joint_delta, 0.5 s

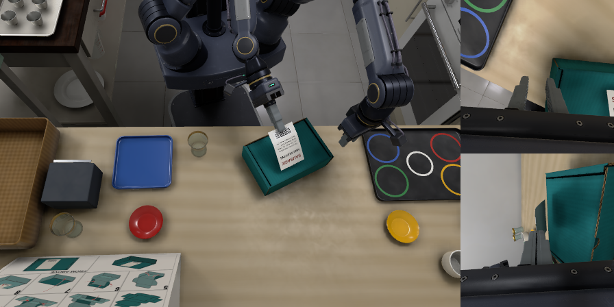R joints 87 -64 105 122 155 19 -22, 506 13 156, 89 15 -43, -42 -7 -90, 0. L joints -10 42 -5 64 -17 76 20, 586 194 124, 0 0 -100, 16 -99 0, 26. Torso joints 480. Base. Camera 834 -274 875, -37 17 -91, 32 94 5

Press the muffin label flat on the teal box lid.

R506443510512537533517499 L461533504474503511541500 B500500500
